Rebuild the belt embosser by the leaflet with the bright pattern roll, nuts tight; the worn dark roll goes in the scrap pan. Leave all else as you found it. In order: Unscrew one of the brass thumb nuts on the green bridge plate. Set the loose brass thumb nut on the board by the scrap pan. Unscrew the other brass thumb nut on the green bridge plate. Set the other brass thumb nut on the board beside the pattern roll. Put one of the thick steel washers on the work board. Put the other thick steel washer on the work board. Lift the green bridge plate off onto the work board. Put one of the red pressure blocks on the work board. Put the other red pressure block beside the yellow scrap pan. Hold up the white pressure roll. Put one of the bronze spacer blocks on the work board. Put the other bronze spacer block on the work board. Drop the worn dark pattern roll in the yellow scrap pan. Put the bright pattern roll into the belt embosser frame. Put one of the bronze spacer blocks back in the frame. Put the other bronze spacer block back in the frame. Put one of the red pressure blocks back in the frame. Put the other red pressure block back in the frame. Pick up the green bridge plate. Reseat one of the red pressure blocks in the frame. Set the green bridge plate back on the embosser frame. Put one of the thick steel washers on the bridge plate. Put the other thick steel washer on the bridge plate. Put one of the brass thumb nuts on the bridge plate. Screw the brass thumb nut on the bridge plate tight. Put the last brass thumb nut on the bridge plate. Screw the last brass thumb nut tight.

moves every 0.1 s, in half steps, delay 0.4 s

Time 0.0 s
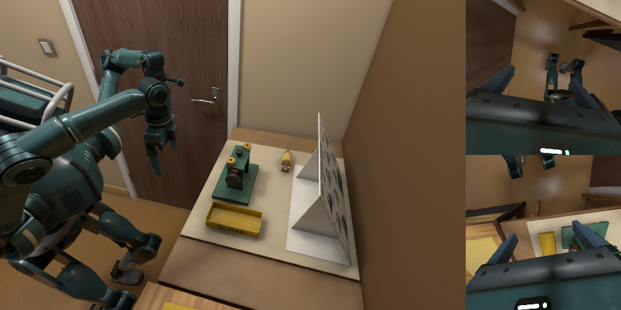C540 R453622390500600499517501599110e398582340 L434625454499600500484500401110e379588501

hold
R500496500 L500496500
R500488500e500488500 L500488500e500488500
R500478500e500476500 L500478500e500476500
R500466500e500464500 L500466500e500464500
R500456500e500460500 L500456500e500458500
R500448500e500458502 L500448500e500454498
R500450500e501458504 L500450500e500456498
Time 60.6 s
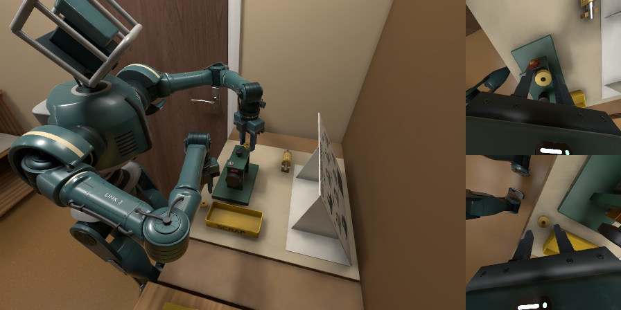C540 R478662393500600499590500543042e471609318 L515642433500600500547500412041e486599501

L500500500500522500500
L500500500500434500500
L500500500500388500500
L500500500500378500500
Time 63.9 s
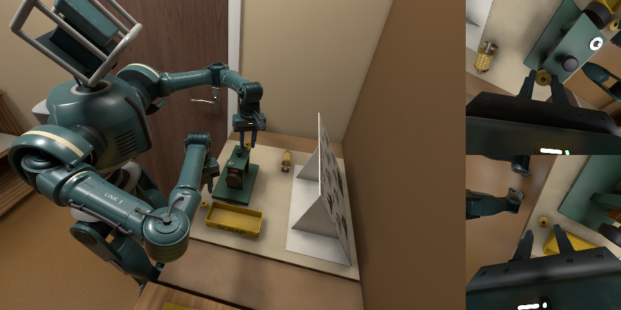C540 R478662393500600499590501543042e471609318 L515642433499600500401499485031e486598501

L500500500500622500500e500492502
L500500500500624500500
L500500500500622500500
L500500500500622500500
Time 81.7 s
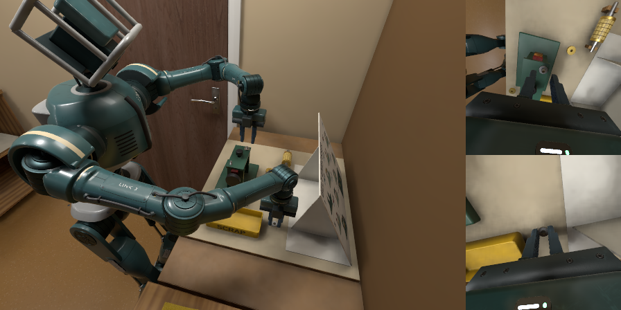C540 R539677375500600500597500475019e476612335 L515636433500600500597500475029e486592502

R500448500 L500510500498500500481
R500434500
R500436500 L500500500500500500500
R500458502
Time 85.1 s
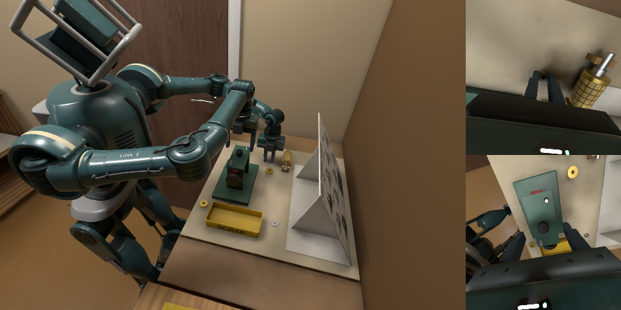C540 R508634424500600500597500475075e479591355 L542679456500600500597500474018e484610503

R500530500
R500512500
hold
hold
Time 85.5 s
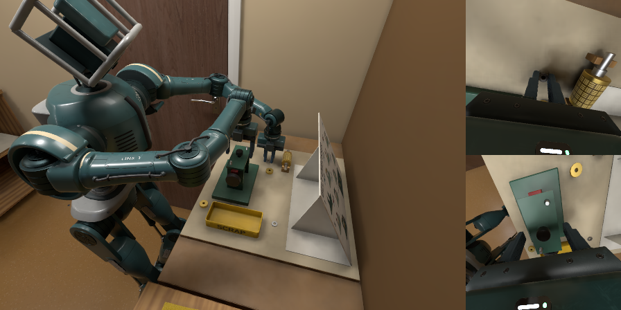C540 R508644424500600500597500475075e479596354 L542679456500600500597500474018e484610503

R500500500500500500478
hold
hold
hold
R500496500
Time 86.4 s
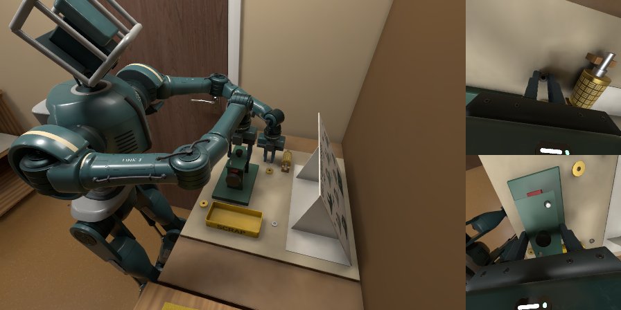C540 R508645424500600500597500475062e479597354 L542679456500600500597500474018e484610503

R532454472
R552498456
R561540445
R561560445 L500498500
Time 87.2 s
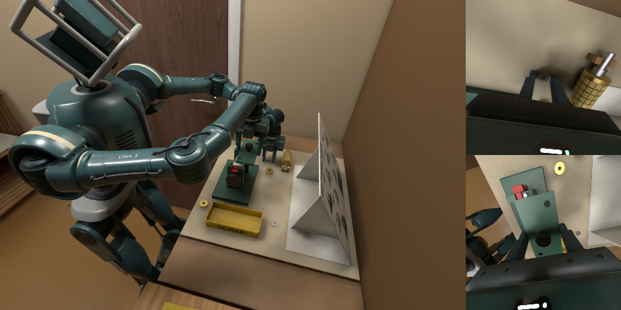C540 R519637414500600500597500475062e479593350 L541679456500600500597500474029e484610503

R538590466 L447416470
R527596477 L438422464
R516590488 L434424462
R507574495 L432424462
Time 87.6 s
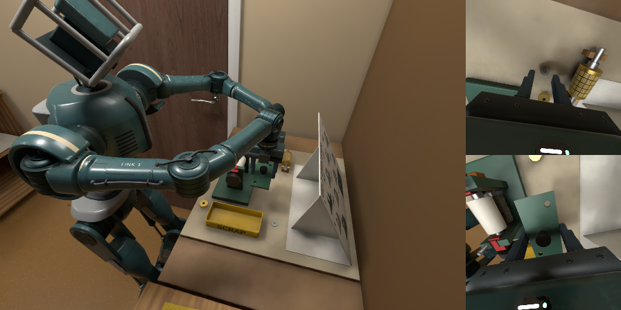C540 R532653403500600500597500475062e479601349 L539668454500600500597500474034e483604506

R502544498 L432426462
R500518502 L436428462
L449444470
L466462480
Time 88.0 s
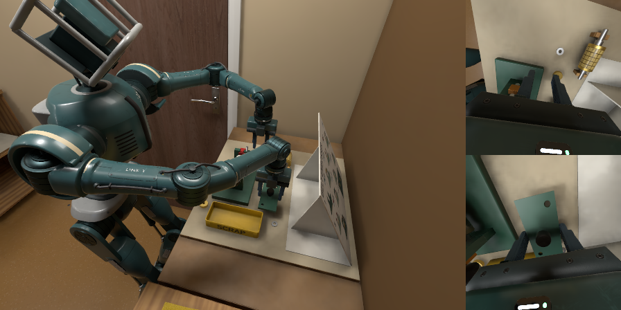C540 R537673398500600500597500475062e478610352 L526651447500600500597500474034e482598508

L481480490
L491490495
hold
hold
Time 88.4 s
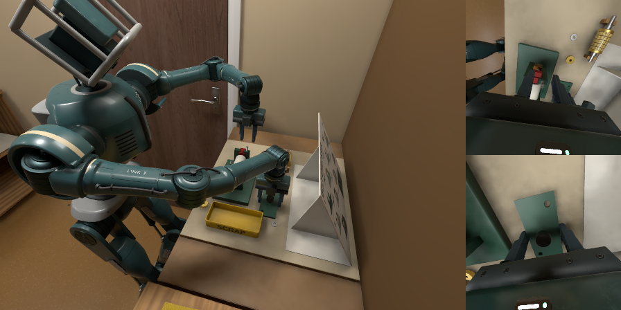C540 R537677398500600500597500475062e477612353 L514638440500600500597500474034e483594507

L500500500
hold
hold
L500530500
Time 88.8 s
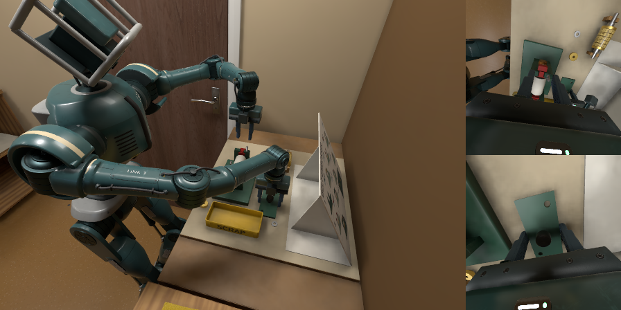C540 R537677398500600500597500475062e477612353 L512636439500600500597500474034e483593507

L500560500
L500572500e497524506
R500504500500500500513 L500564500e498522502
L500542500e498516504
L500520500e498508504
Le500500500
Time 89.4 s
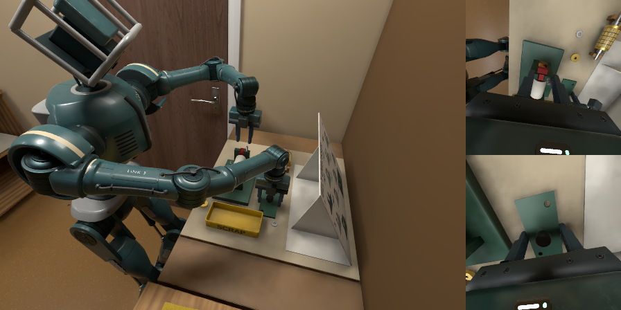C540 R537677398500600500597500475062e477612353 L512644439499600500597500474034e482597508

hold
hold
L502500500500500500481
hold
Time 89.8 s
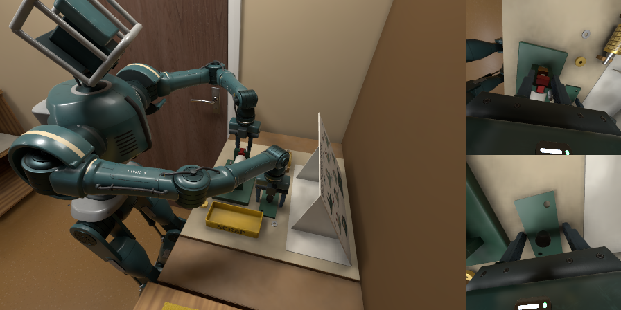C540 R537677398500600500597500475075e477612353 L512651439499600500597500474034e482599508

hold
hold
R500500500 L500496500
R500482500 L500476500
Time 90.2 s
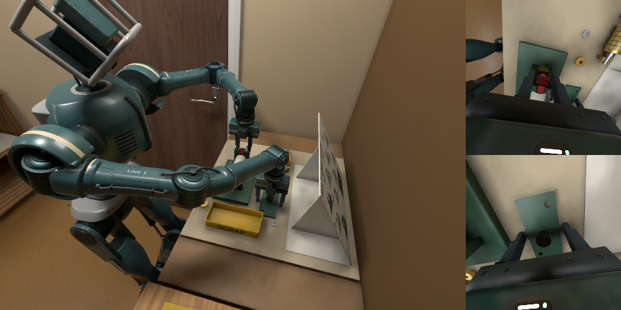C540 R537677398500600500597500475075e477612353 L512651439500600500597500474026e482599508

R500458500 L500452500500500500490
R498428500 L497432506
R494410499500500500460 L492432515
R484402502 L479472540
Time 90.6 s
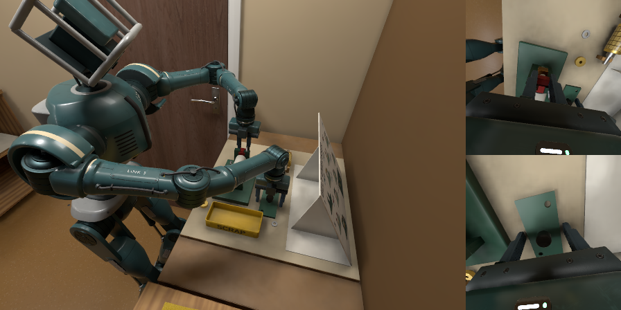C540 R537676399500600500597500475075e478611352 L512650439499600500597501474023e482598508

R467406510 L468522563500500500500
R450416514 L465554576
R435426518e498474466 L465568576
R425438519 L466578568
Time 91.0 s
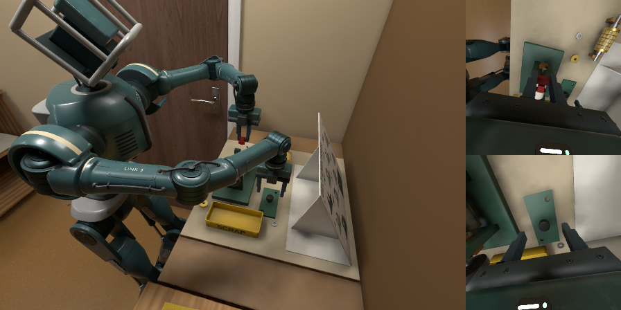C540 R535659399500600500597500475062e479602348 L510638443500600500597500474023e480594511

R419446521 L471586561e440520545
R415450522 L478592550e454514531
R417458522 L484598536
R440488517 L489590521
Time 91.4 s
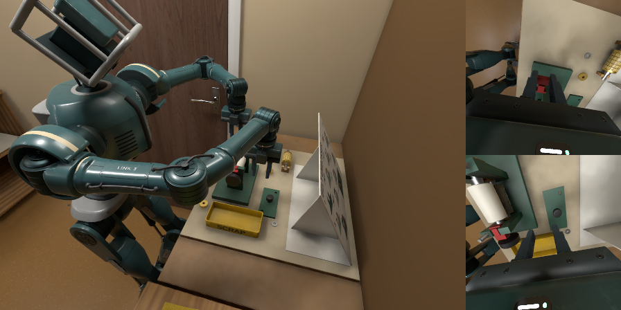C540 R522643402501600500597499475035e478596341 L503652458500600500597500474023e466600524

R465516510 L495576509
R481522504 L500546502
R492512501502500502500 L500522500
R498504502
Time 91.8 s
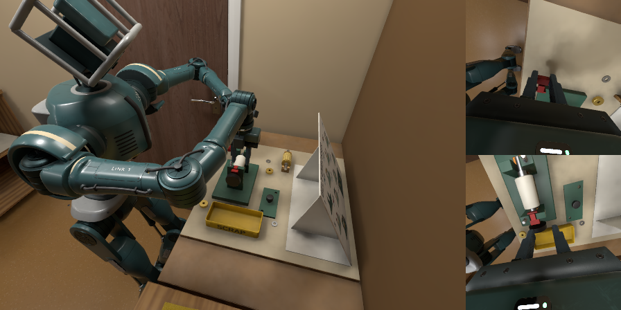C540 R506635406501600500597499475035e478592337 L499671466499600500597500474023e459604529

R500504502
hold
hold
hold
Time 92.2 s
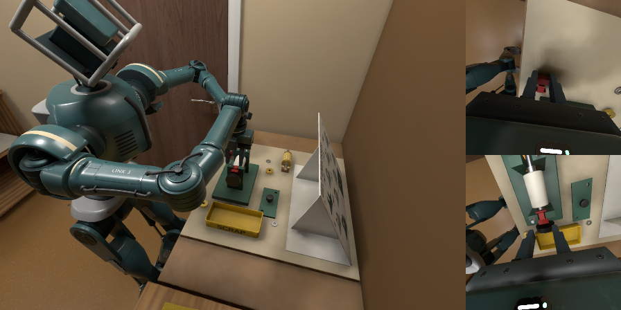C540 R504638407500600500597500475035e478594336 L498677466500600499597500474023e459605529

R502522500
R504546500
R504558500
R502554500 L500506500502500500511
R500534500
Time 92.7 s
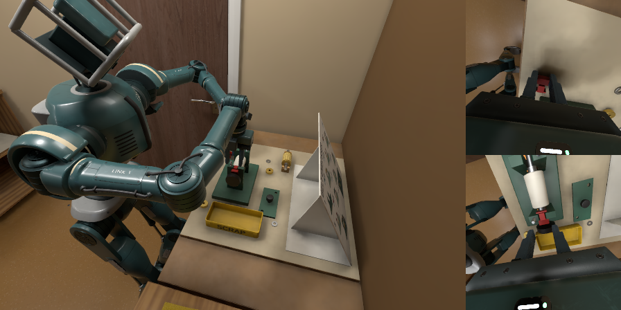C540 R504638407500600500597500475035e478595336 L498677466500600499597500474023e459605529

R500516500
hold
hold
R500500500498500500480
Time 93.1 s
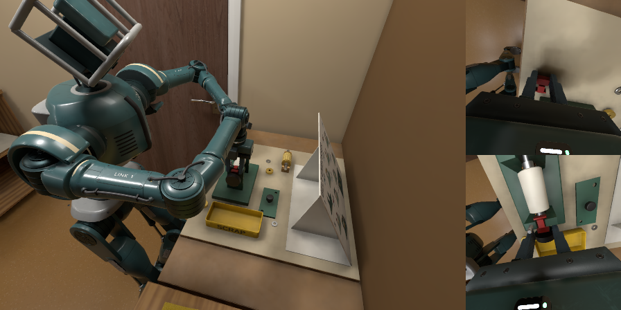C540 R504649407500600500597500475035e478600336 L498678466500600500597500474033e460606528

hold
hold
hold
R500496500 L502494500
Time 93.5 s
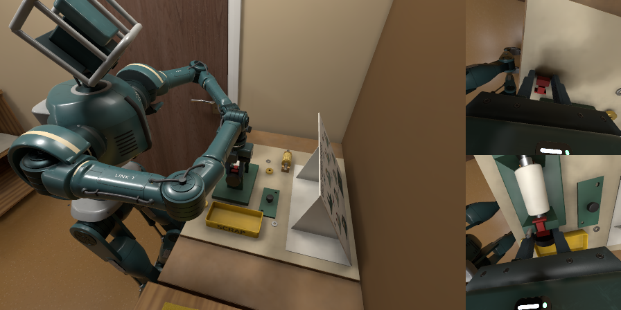C540 R504650407500600500597500475035e478601336 L498678466500600500597500474034e460606528

R500474500 L500470500
R500448500 L500444500
R496428498 L498430500
R491428489 L500434500
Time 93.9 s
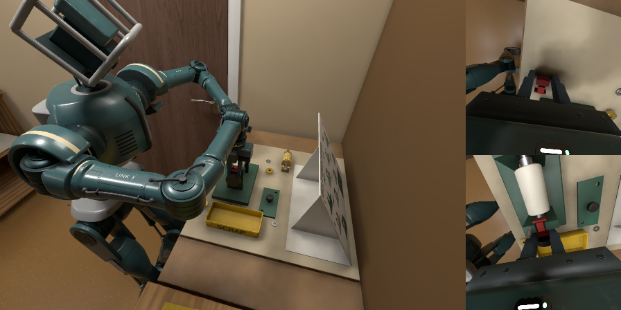C540 R504650407500600500597500475023e478600336 L498678466500600500597500474034e460605528

R470464464 L500460500
R451512438 L500486500
R439546424
R437558422
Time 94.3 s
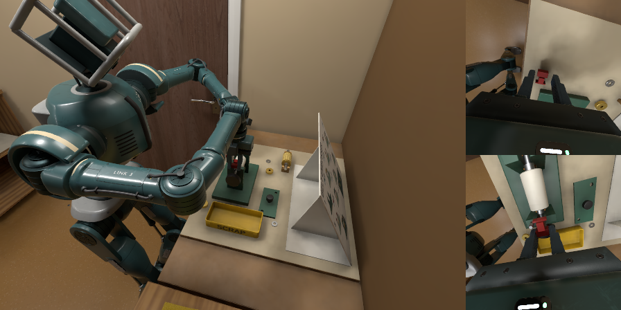C540 R504639406500600500597500475023e478594335 L499666466500600500597500474034e458602530

R435562422
R435562422
R435562424
R436564426
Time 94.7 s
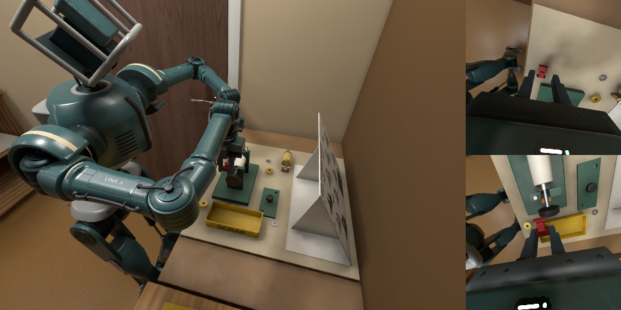C540 R494642394501600500597499475023e473598319 L499663466500600500597500474034e458602530

R445574435
R458584449
R475584471
R491574489
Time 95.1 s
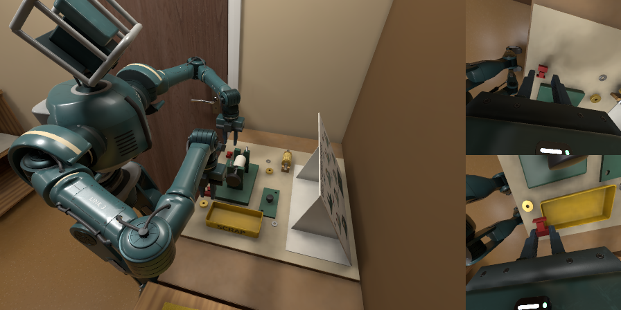C540 R480655377500600500597500475023e462605301 L499663466500600500597500474034e458602530

R500548500
R500522500
R500506500
hold
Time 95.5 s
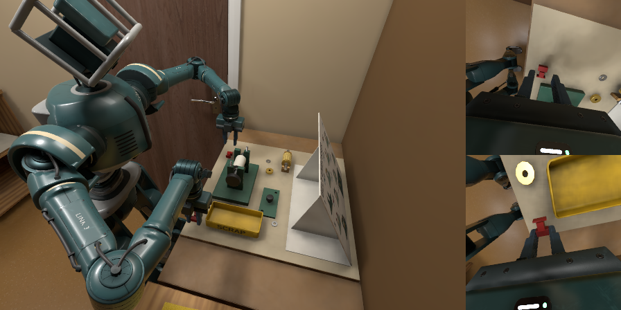C540 R473672368500600500597500475023e454614295 L499663466500600500597500474034e458602530

hold
R500500500500500500511
hold
hold
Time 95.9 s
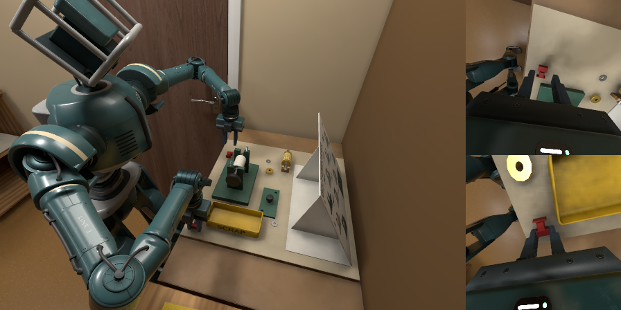C540 R473677368500600500597500475023e454615295 L499663466500600500597500474034e458602530

hold
R500496500
R500474500
R503448504
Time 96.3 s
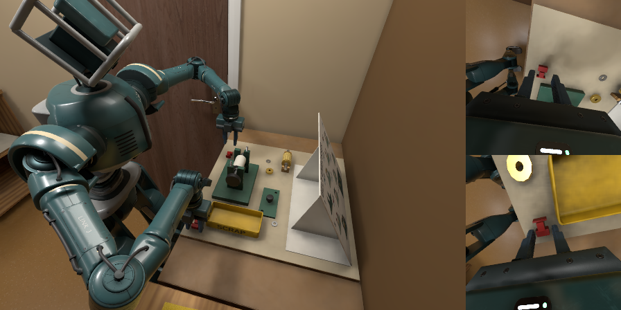C540 R473677368500600500597500475034e453615295 L499663466500600500597500474034e458602530

R510424515
R521412531500500500519
R536420553
R548436570
R555450579
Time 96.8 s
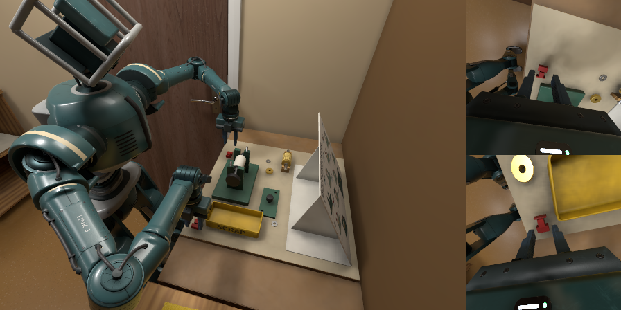C540 R474669368500600500597500475034e455611296 L499663466500600500597500474034e458602530

R557458583
R558462588
R558462587
R558462586
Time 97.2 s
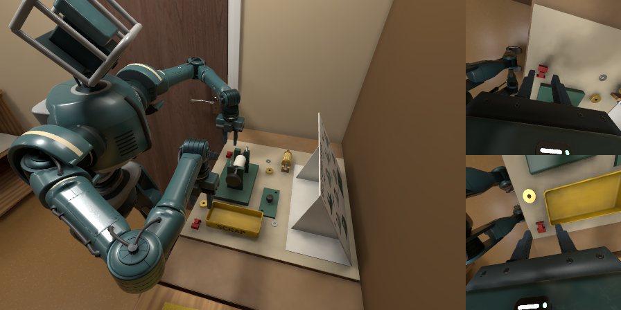C540 R481653381500600500597500475053e467604309 L499663466500600500597500474034e458602530

R558462586
R558460586
R557464583
R545482564
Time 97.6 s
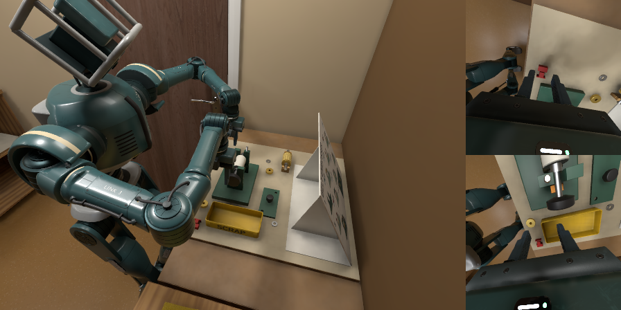C540 R493645399499600499597500475053e476599329 L499663466500600500597500474034e458602530

R531500542
R517506522
R509504511
hold
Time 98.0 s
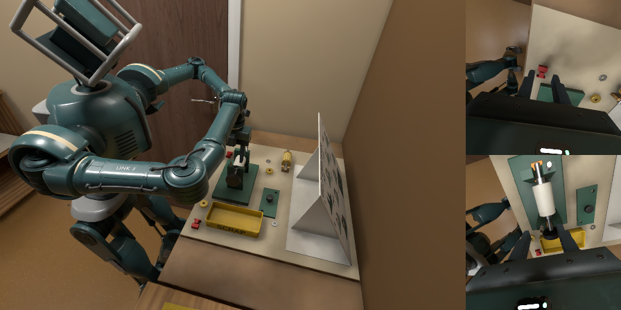C540 R505637417499600499597501475053e479594348 L499663467500600500597500474034e458602530

hold
hold
hold
hold
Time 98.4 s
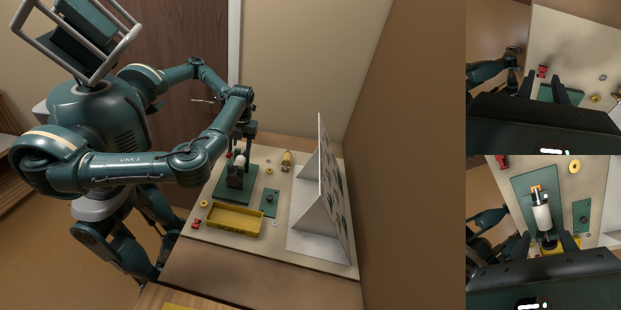C540 R508638421500600500597500475053e479594352 L499663466500600500597500474034e458602530

R500524498
R500546498
R500558498 L500500500
R500558498
R500552500
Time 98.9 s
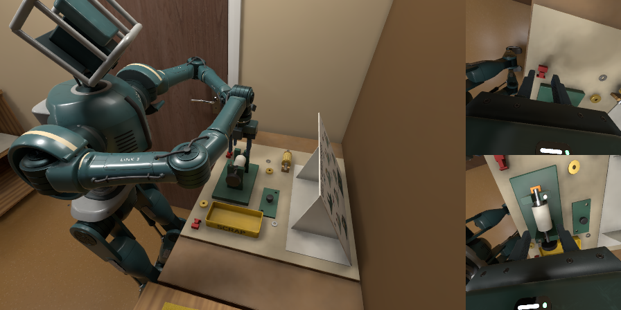C540 R508640421500600500597500475053e479595352 L499663466500600500597500474034e458602530

R500544500
R500528500
R500514500
hold
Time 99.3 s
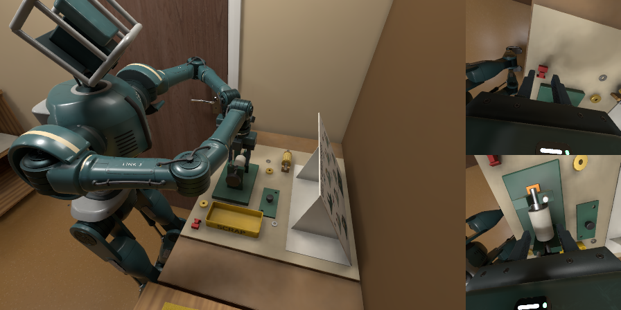C540 R508651421500600500597500475053e479601351 L499663466500600500597500474034e458602530

hold
R500500500500500500478
hold
hold
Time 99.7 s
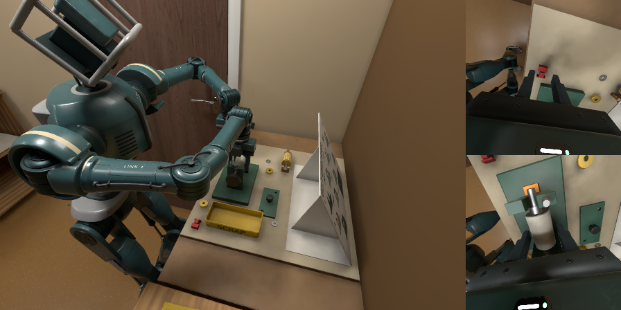C540 R508655421500600500597500475053e479603351 L499663466500600500597500474034e458602530

hold
R500496500
R500476500
R500450500
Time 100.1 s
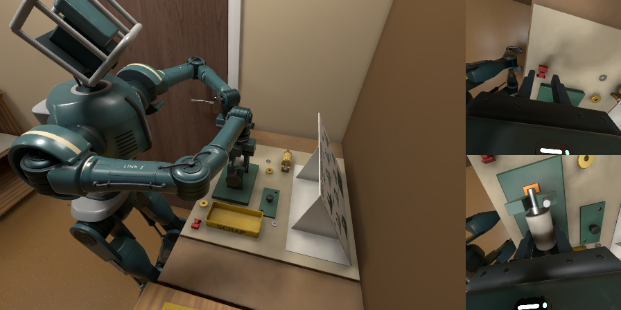C540 R508655421500600500597500475039e479603351 L499663466500600500597500474034e458602530

R500430498
R498420496
R496418485
R490426469 L500496500
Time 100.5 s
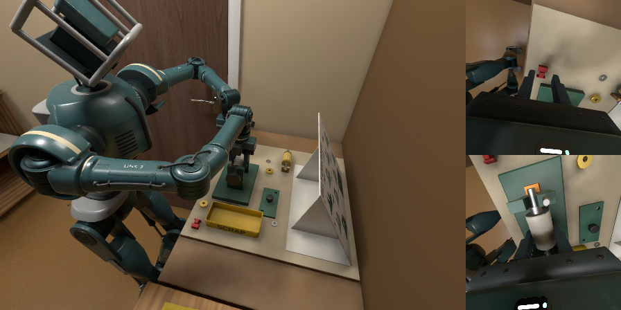C540 R508651421500600500597500475039e479600351 L499663466500600500597500474034e458602530

R483450442 L500474498
R476474417 L501448492
R471494402e482484397 L502432466
R468504397e474486394 L504432436e554478466
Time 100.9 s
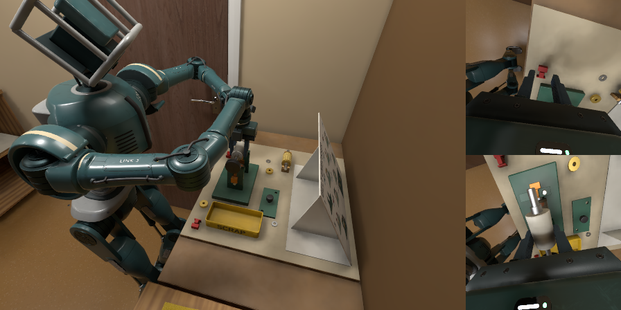C540 R507635418500600500597500475039e479592348 L499663467500600500597500474034e458602530

R468510395500500502500e468498397 L505446410
R468512395 L509464394
R468512395 L507474388
R468510395 L507474388498500500500
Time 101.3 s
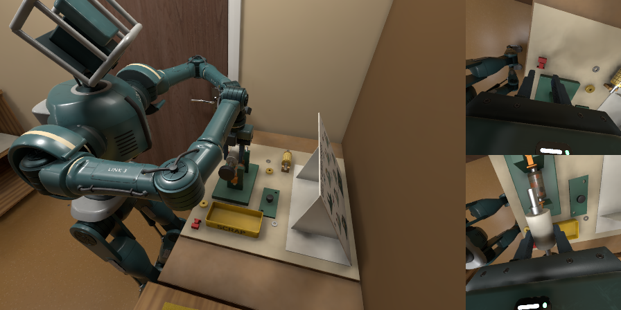C540 R501632399501600500597499475039e475589328 L499650460500600500597500474034e464598526

R468512397 L507472388
R468512397 L507472388
R468512395 L509474388e551476395
R468510395 L509478394
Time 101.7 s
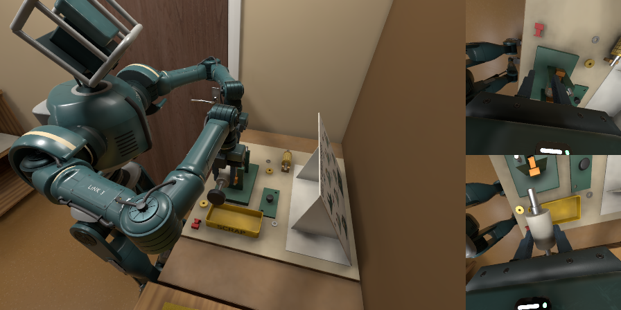C540 R495634376500600500597500475039e466592307 L501643437500600500597500474034e481596509

R468510397 L506490416
R468510397 L503504444
R470508400 L501508472
R469508404 L501506488
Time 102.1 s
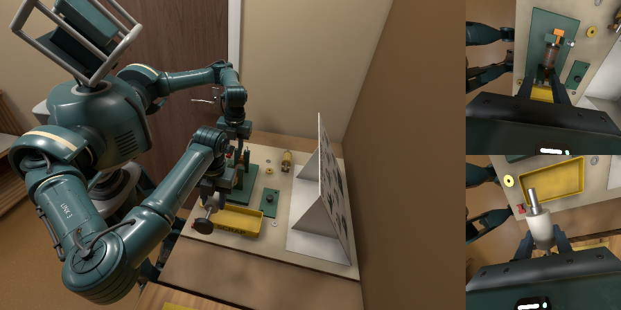C540 R489637354500600500597500475039e450595289 L503638414500600500597500474034e492592488

R475506421 L500502496
R483504444
R491502471
hold
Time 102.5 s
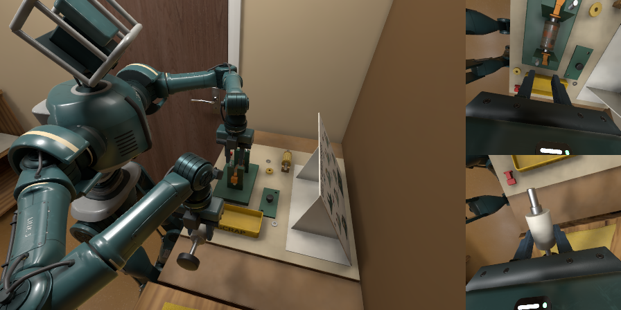C540 R482639333500600501597500475039e431597278 L503639406500600500597500474034e495592480

hold
hold
R500498500
L500504500
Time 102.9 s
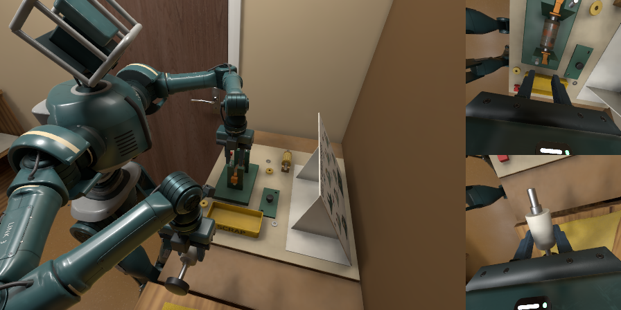C540 R480640325500600500597500475039e424597275 L503639405500600500597500474034e495592480

L500524502
L500546502
L502568502
L502578502
L500576500
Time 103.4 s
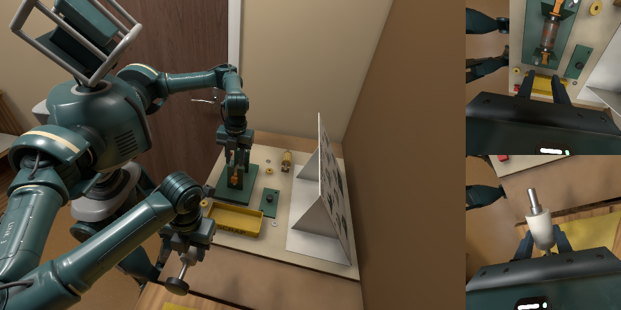C540 R480640325500600500597500475039e424597275 L503639405500600500597500474034e495593480

L500566500
L500542500
L500518500
hold
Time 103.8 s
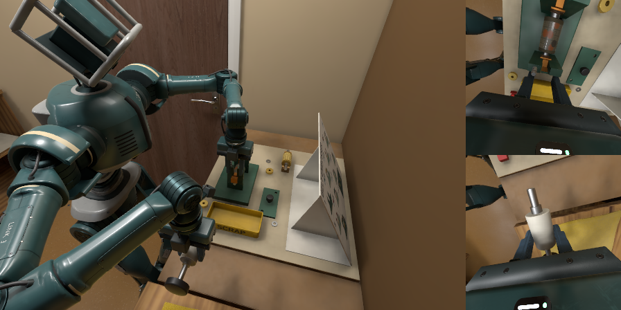C540 R480640325500600500597500475039e424597275 L503654406500600500597500474034e495601481

hold
L500500502500500500481
hold
L500500500
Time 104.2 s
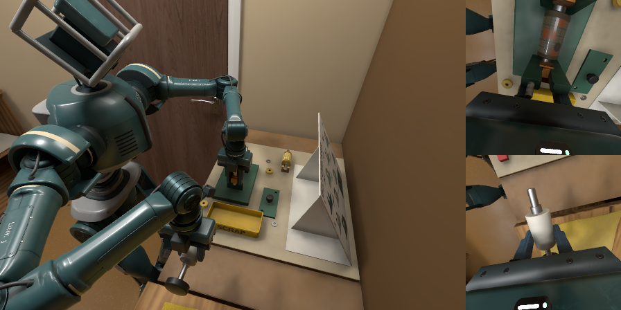C540 R480640325500600500597500475039e424597275 L503661406500600499597500474034e494604481

hold
L500496500
L500478500
L500454500
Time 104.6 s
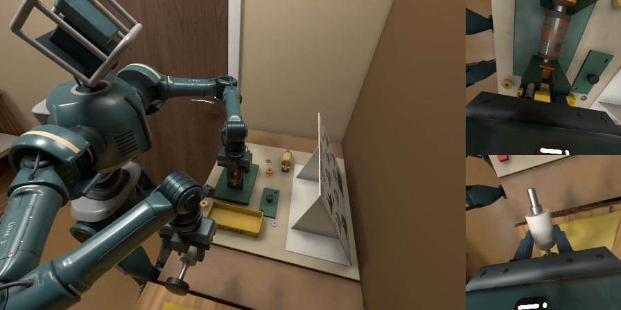C540 R480640325500600500597500475039e424597275 L503661406500600499597500474024e494604481

L500432500
L500420500
L500416500
L506422503
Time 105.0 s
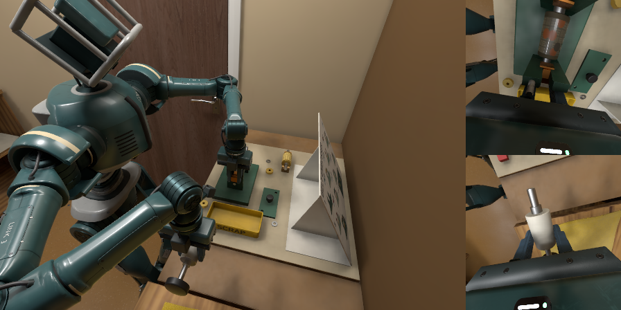C540 R480640325500600500597500475039e424597275 L503657406500600499597500474023e495602481

L529444513
L553474525
L574510535
L582538538
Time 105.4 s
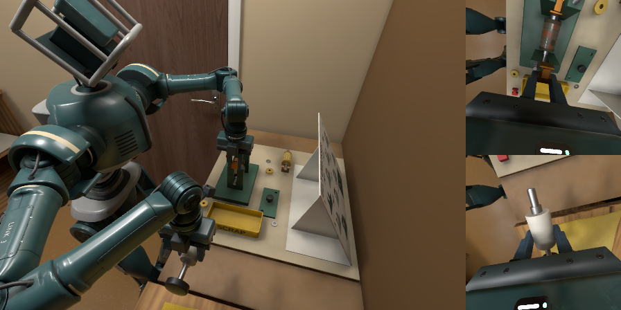C540 R480640325500600500597500475039e424597275 L504640406500600500597500474023e495593480

L582556538
L578562536
L571572531
L557582525
